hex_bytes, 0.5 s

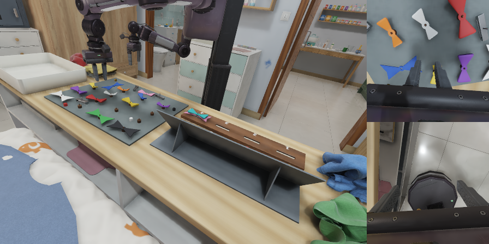R -297 322 1231, 0 100 0, 23 0 97, 110. L -349 301 795, 1 100 0, -75 1 -66, 25. Base. Camera 1157, 6 53 85, 99 -12 0

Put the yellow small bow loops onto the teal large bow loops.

8008008008008008000005E59147F97FB7F7818C52800800800
